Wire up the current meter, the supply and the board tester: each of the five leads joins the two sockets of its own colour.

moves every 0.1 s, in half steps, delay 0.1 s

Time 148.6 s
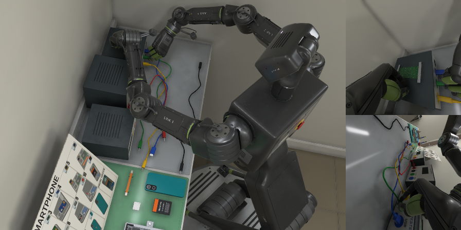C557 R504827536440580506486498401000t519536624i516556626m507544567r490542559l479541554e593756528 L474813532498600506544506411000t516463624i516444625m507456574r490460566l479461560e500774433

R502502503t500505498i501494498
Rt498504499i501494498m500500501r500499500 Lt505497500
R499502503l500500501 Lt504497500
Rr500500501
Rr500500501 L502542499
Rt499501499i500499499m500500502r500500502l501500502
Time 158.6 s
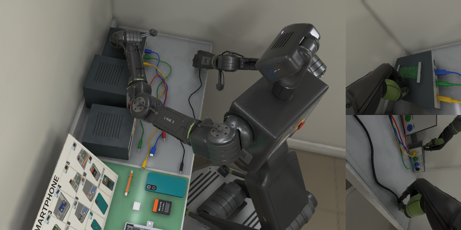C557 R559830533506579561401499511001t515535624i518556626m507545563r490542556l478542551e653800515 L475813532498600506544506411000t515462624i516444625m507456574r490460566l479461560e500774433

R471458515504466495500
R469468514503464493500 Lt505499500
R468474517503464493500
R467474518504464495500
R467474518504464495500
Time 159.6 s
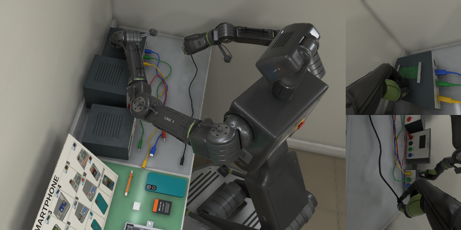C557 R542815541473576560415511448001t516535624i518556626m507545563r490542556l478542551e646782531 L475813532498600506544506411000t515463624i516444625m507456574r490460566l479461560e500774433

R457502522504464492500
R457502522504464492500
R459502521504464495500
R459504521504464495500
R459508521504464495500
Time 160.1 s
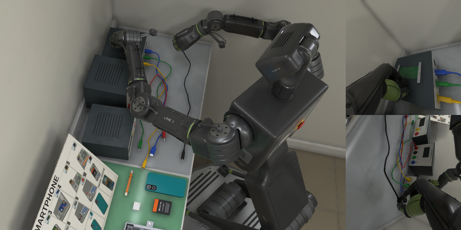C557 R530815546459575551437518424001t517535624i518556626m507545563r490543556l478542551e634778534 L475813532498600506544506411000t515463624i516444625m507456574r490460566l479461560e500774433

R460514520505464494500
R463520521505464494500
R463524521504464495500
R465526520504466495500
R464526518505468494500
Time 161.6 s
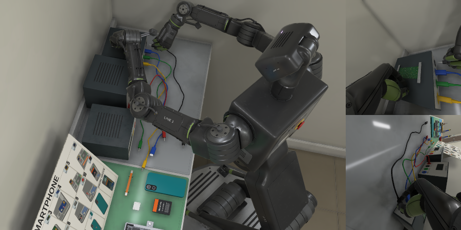C557 R510827553443577530486527405001t517535624i517556626m507545563r490543556l478542551e601774527 L474813532498600506544506411000t515463625i516444625m507456574r490460566l479461560e500774433

hold
R499502503
hold
R499502503
R499502503t501517494
hold
R498502504500498500500
R497502502502494499500
R495500503502492499500
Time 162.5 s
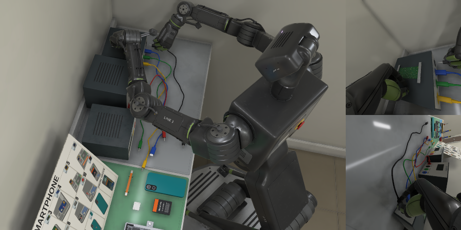C557 R510827554443577529488527405001t517535624i517556626m507545563r490543556l478542551e600774527 L474813532498600506544506411000t515463625i516444625m507456574r490460566l479461560e500774433

R493500505502490499500
R492500506502492499500
R491502504
R488502504 Lt504498500
R488502504
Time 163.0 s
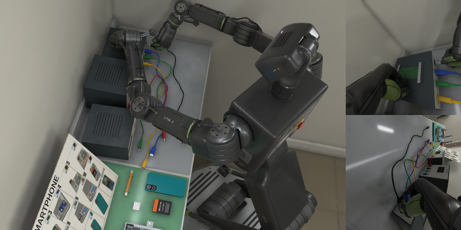C557 R508827554442577527493528404001t517535624i517556626m507545563r490543556l478542551e595772525 L474813532498600506544506411000t515463625i516444625m507456574r490460566l479461560e500774433

R488500504
R491500504
hold
hold
Lt504498499
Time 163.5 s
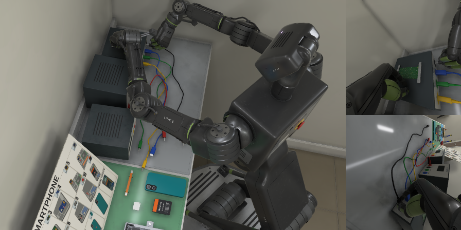C557 R507827554442577527493528404001t517535624i517556626m507545563r490543556l478542551e593771524 L474813532498600506544506411000t515463625i516444625m507456574r490460566l479461560e500774433

hold
Lt504498499
Lt503498500
R494502502
R490502502
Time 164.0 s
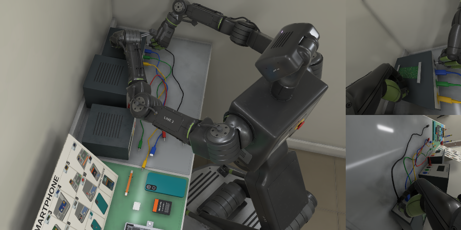C557 R507827554442577527493528404001t517535624i517556626m507545563r490543556l478542551e592770523 L475813532498600506544506411000t515463624i516444625m507456574r490460566l479461560e500774433

R487500502 Lt504497500
R487500502
hold
hold
hold
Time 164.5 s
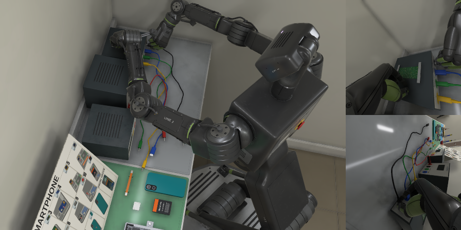C557 R505827554442577527493528404001t518535624i518556626m507545563r490543556l478542551e589769522 L475813532498600506544506411000t514463624i516444625m507456574r490460566l479461560e500774433

R498502504t499515495i501485494
Rt499511497i500489496
R498502504t500504499i500496499
Rt501499500i501501500 Lt505497500
Rt501497500i501503500 Lt505496500
Rt501496500i501504500
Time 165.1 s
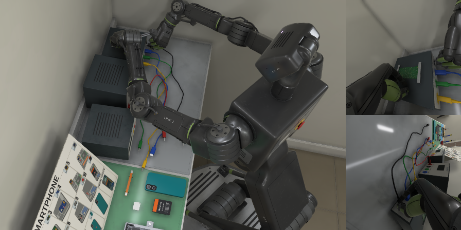C557 R505827554442577527493528404003t518534625i517558626m507545563r490543556l478542551e589769522 L475813532498600506544506411000t515463624i516444625m507456574r490460566l479461560e500774433

hold
Rt500498500i500504500m500500502r500499501l500499501
Rt498500500i499502500m500499505r500500503
R502502503i498501500m500498507r500499505l501498505
R508504502t498500500m500499507r500499503l501499504
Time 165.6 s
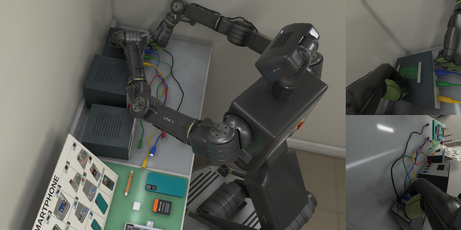C557 R505827554442577527493528404008t517530624i517563626m507544566r490543558l478541552e590769522 L474813532498600506544506411000t515463624i516444625m507456574r490460566l479461560e500774433

R516504501m500499504r500497504
R521506502t499500500m500499503r500498504l501498503
R521510502i500500499m500500502r500499505
R511508502t499500500m500500502l500499503
Rr500500502
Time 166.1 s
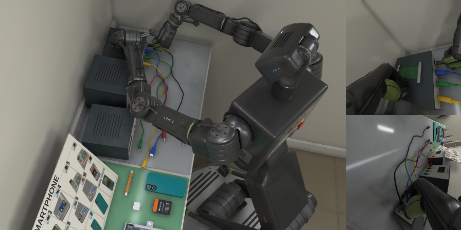C557 R510828554442577527493528404007t516531624i516562625m507543573r490540564l479538557e597773526 L475813532498600506544506411000t515463624i516444625m507456574r490460566l479461560e500774433

Rm499501501
Rt500505500i500497500l500501501
hold
Rt500505500i500496500
R499502503t500505500i500496500
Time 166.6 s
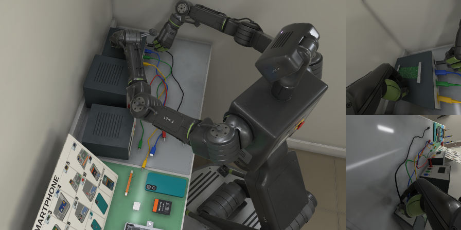C557 R510828554442577527493528404002t515535625i516560625m506544574r490540566l478539559e597773525 L474813532498600506544506411000t515463624i516444625m507456574r490460566l479461560e500774433

Rt499505500i500496500
Rt500505500i501496500
Ri501496500
Rt500503499i500497499
Rt501510497i501491497m500500498r500501498l501500498
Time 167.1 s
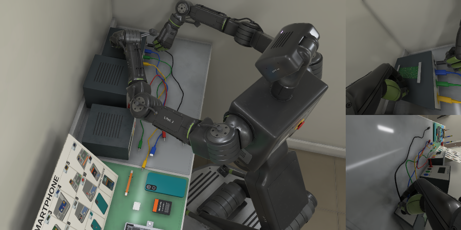C557 R510828554442577527493528404000t515538625i516557626m506544574r490540566l478539559e598773526 L474813532498600506544506411000t515463624i516444625m507456574r490460566l479461560e500774433

Rt501512496i502490496m501500497r500500497
Ri502490497l501500497 Lt504497500
Rm500500497r500500497
Rm500500497r500500497l501500498
Rm500500497r500500497l500500498
hold
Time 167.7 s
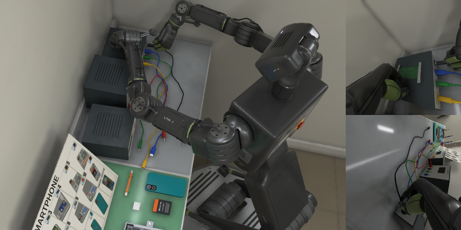C557 R510828554442577527493528404000t515539625i517556626m506544569r490540561l479539555e597773526 L474813532498600506544506411000t515463625i516444625m507456574r490460566l479461560e500774433

Rm500500497r500500497l500500498 Lt504497499
hold
Rm500500497r500501497l500501498
R495502503
R491500504m500500497l500501498
R484498501m500501498r499501499l500501499
R477496502
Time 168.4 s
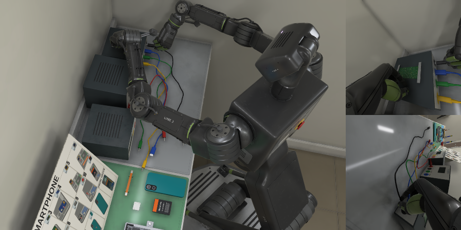C557 R510828554442577527493528404000t516540625i517556626m507544564r491541557l479540552e596772525 L475813532498600506544506411000t515463624i516444625m507456574r490460566l479461560e500774433

R472496502
R468496500r500502499l500501499
R466494500 Lt505498500
R467496498
R469494497
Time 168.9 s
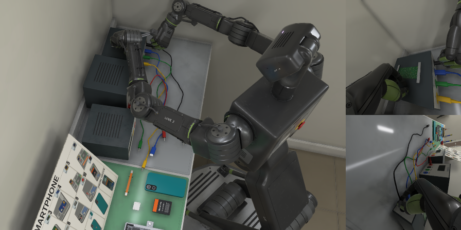C557 R507828555444578527493528404000t520540625i517556626m507545563r490543556l478542551e587768521 L475813532497600506544506411000t513462624i516444625m507456574r490460566l479461560e500774433

L498540501
L497542502t507499501
hold
L497544500
Lt508498500
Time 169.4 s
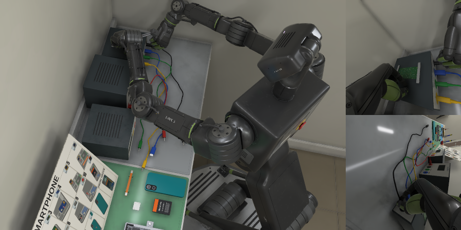C557 R507827555444578527494528404000t521540625i518556626m507545563r490543556l478542551e586767520 L475813532497600506544506411000t513462624i516444625m507456574r490460566l479461560e501774433

R474496498
R479498498 Lt508499500
R482498498
R486500497
R489500498
R492500498 L499542498
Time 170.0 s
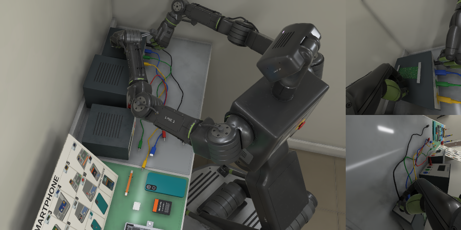C557 R507827555443578527493529404000t520540625i517556626m507545563r490543556l478542551e590770523 L475813532497600506544506411000t515463624i516444625m507456574r490460566l479461560e500774433

R494500499
R499502498
R502502499
R504502499
hold
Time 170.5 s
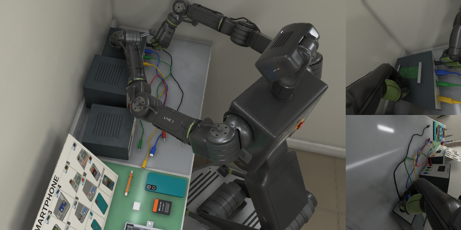C557 R508828554442577527493529404000t518539625i517556626m507545563r490543556l478542551e594772524 L474813532498600506544506411000t516463625i516444625m507456574r490460566l479461560e500774433

hold
L501540497
Lt505497500
L503536498498500501500
Rt498506498i500495498m500500502r500499502l500499501 L503518498498504504500
R503498501t498497499i499502499m500497505r500499503l501498505 L504494499497508509500
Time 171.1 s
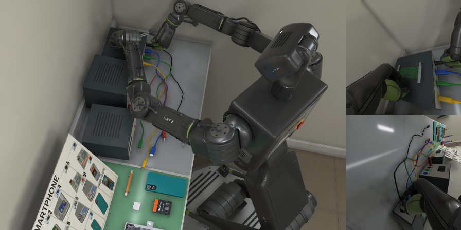C557 R508828554442577527493528404000t517539625i516556626m507545563r490543556l478542551e594772524 L474813532497600505543505410000t516462625i516444625m507456574r490460566l479461560e500774433

R511488495496506498500t498491500i499507500m500499509r500498508l500499506e525500514 L506452501497512517500t504498500
R521474488492514499500t498498500i500499500r500499505l501498507 L506410498498516521500t499506500i499494500
R529458482489524498500t499501500i500499500m500501506r500499507 L512396489499520523500t496512500i499489500
R531450481485530496500t500509498i501493498m500500502r500499503l501499502 L518408480496520522500t495512500
R519450485484532494500t500501500i500499500m500500502r500499503l500500501 L521430464494520523500
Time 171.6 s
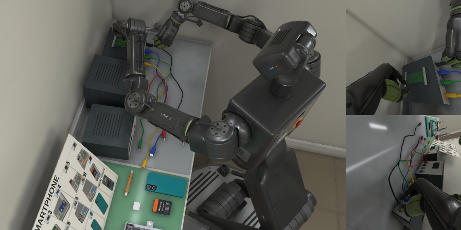C557 R513821553449581529478521405000t515538624i516557625m507544573r490541565l479539559e607773530 L476794531479598503527509404009t517470625i515435625m507456574r490460566l479461560e496767432

R506456488482532495500t500499500i500500501l500500501 L528452449494522523500
R497460492482532495500t500497501i500501501 L535474432496522525500
R494464495484532494500 L543486421495524525500e467508438
R494464495485532496500 L547490416493524525500
R497462495485532496500 L547490416493524525500
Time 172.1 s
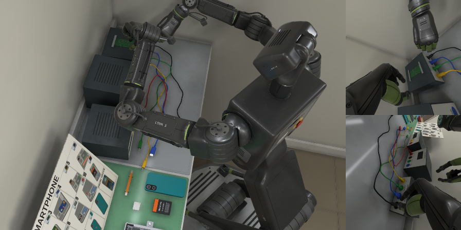C557 R513810551462587530450508413000t515537625i516556626m507544574r490540566l479539560e610771532 L485786513457590506504508400013t515473625i515433625m507456574r490460566l479461560e487768417

R498464497484532494500 L548494418494524526500
R495464496484532494500 L544496420493522525500
R494464495482532495500e496480505 L536496433494518519500
R495464496482532495500 L526496453495512513500
R496464498484532494500 L514498475497506507500
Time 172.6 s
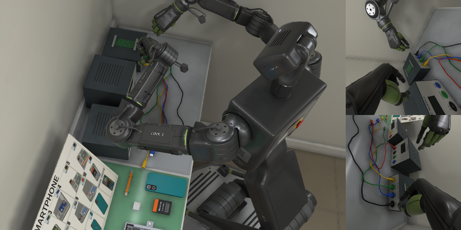C557 R512801550475594525427498432000t515537625i516556626m507544574r490540566l479539560e610766534 L494784495441580511485502401013t515473625i515433625m507456574r490460566l479461560e483769404

R496464498485532496500
R496464498485532496500
R496464498484534494500
R497466495484534494500
R494466495484532494500
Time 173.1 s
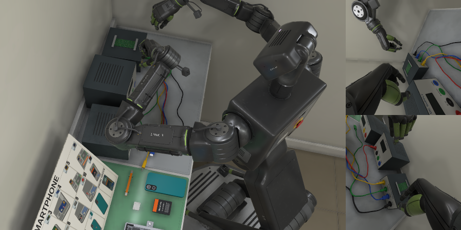C557 R511792550486598516409494459000t515537625i516556626m507544574r490540566l479539560e609762535 L495784494441580511484502401013t515473625i515433625m507456574r490460566l479461560e483769403

R489472491482532495500
R484478487485532496500
R480482485485532496500
R479486483484532494500
R481490484488526496500
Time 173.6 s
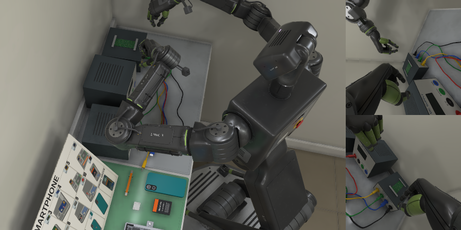C557 R506787546494600503401494489000t515537625i516556626m507544574r490540566l479539560e604758534 L495784494441580511484502401013t515473625i515433625m507456574r490460566l479461560e483769403

R486492488492518498500
R493494493494510499500
hold
hold
R504498499
hold
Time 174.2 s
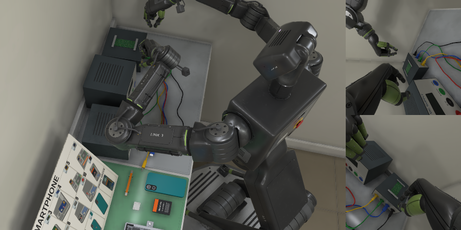C557 R504786545495600499400495498000t515537625i516556626m507544574r490540566l479539560e602757533 L495784494441580511484502401013t515473625i515433625m507456574r490460566l479461560e483769403

R503488498e500484500 L501488497e499486498
R502470499e498466501 L501470497e499470498
R502454499e497456499 L502456499e500458500
R502454499e496456498 L503454498e501456502
R501460497e496460498 L502460499e500460500
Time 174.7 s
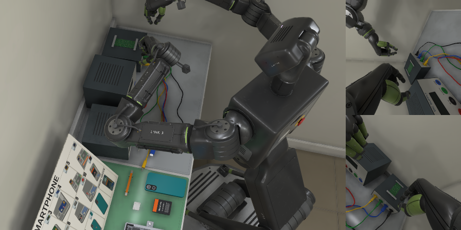C557 R505779545495600500400495498000t515537625i516556626m507544574r490540566l479539560e602749533 L495777494441580511484502401013t515473625i515433625m507456574r490460566l479461560e482760403

R501474497e496474498 L502474499e500474500
hold
R503496498
hold
hold
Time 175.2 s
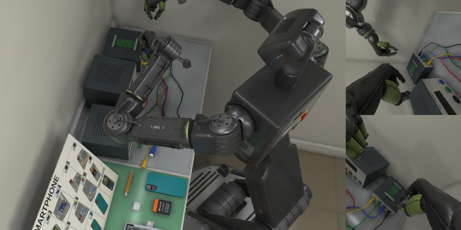C557 R504775545495600499400495498000t515537625i516556626m507544574r490540566l479539560e603746533 L495773494441580511484502401013t515473625i515433625m507456574r490460566l479461560e482757403

hold
B500499502
B499497508
B497494518
L504496499 B496491530
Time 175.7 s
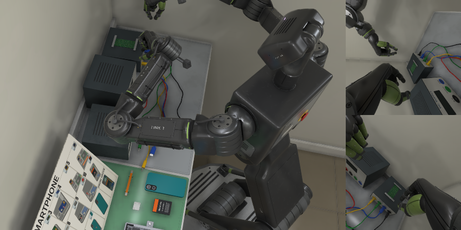C557 R503775544495600499400495496000t515537625i516556626m507544574r490540566l479539560e601746534 L494773492441580510486502401013t515473625i515433625m507456574r490460566l479461560e484757400

B495487540
B494483549
B493481558
B492479565
B492477570
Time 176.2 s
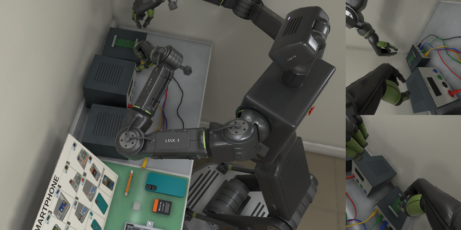C557 R490775527495600498403495478000t515537625i516556626m507544574r490540566l479539560e587746535 L491773476440580499504502400013t515473625i515433625m507456574r490460566l479461560e498757382

B492475574
B491474578
B491474579
B491474578
B491475576
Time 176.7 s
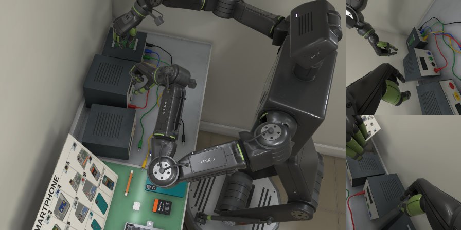C557 R476775498496600497413495451000t515537625i516556626m507544574r490540566l479539560e565745533 L491773448443580482532502405013t515473625i515433625m507456574r490460566l479461560e525757360

B492476572
B492477567
B493480561
B494483554
L502498498 B495486545
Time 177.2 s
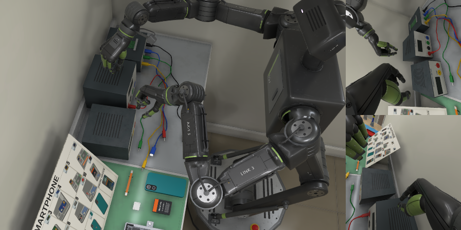C557 R470775469497600496428495430000t515537625i516556626m507544574r490540566l479539560e549745526 L498773425449580468555502417013t515473625i515433625m507456574r490460566l479461560e552757349

B495488535
B496492524
B498496513
hold
hold
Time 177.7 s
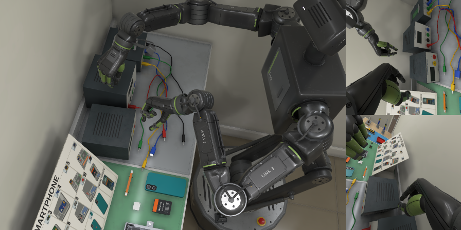C557 R471775458497600496436495424000t515537625i516556626m507544574r490540566l479539560e544745523 L502773417452580463563502423013t515473625i515433625m507456574r490460566l479461560e562757347

hold
hold
hold
hold
hold
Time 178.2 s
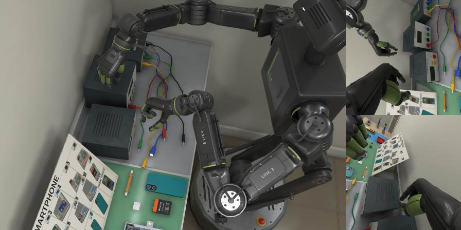C557 R470775458497600496436495424000t515537625i516556626m507544574r490540566l479539560e544746523 L502773417452580463563502422013t515473625i515433625m507456574r490460566l479461560e562757347

hold
E499500
E483499
E454496
E422493
E402491
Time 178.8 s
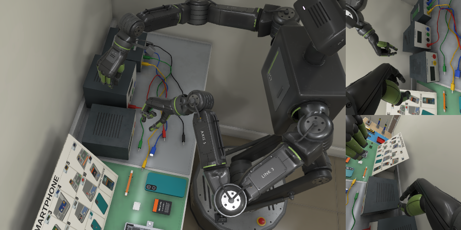C557 R470775458497600496435495424000t515537625i516556626m507544574r490540566l479539560e544746523 L502773417452580463563502422013t515473625i515433625m507456574r490460566l479461560e562757347

E401491
E421493
hold
hold
hold
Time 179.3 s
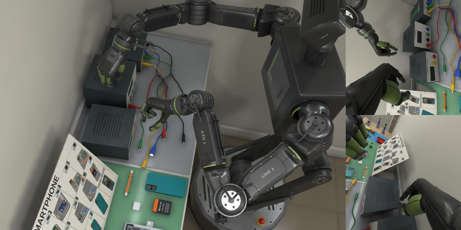C557 R470775458497600496436495424000t515537625i516556626m507544574r490540566l479539560e544746523 L502773417452580463563502422013t515473625i515433625m507456574r490460566l479461560e562757347

hold
hold
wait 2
R500506519 L520506510500494500500
R496514541 L539516523500486500500
R491524566 L559526540500478500500
